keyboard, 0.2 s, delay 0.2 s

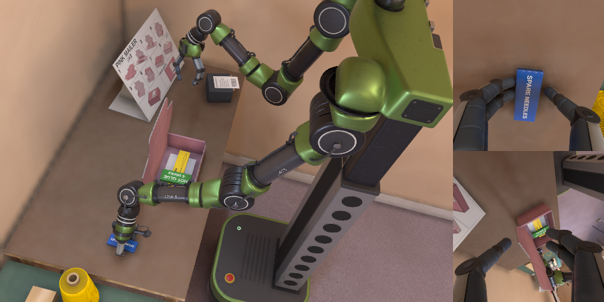R 8 1102 1179, 1 88 -47, 85 -26 -46, 55, tips 0 -36 145, 12 36 146, -12 36 147. L -151 1356 604, 0 100 0, -25 0 -97, 46, tips 0 34 146, 12 -30 146, -12 -29 146. Base. Camera 1372, 11 79 61, 99 -14 0

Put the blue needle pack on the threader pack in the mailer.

L> x24 thumb 0 -6 -3 index 0 6 -2 middle 0 5 -2
